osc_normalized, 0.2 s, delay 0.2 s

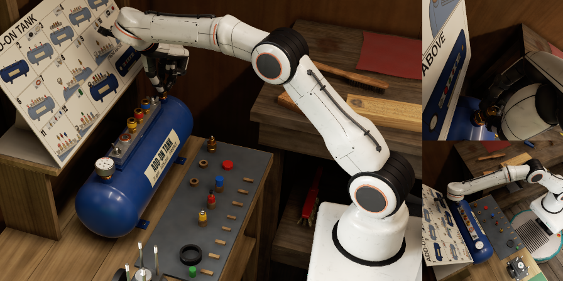R 680 -366 235, 0 0 -100, -32 -95 0, 0, tips 12 53 174, 36 75 177, 7 76 177, -14 61 79, -31 59 72. Base. Camera 187 1088 1263, 18 -76 -63, -97 -24 1

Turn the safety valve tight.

[0.002, 0.001, 0.015, 0.000, 0.000, 0.000, 0.93, -0.023, -0.038, 0.006, 0.007, 0.029, 0.007, -0.001, 0.023, 0.007, 0.000, 0.000, 0.000, 0.000, 0.000, 0.000, 0.000, 0.000, 0.000]
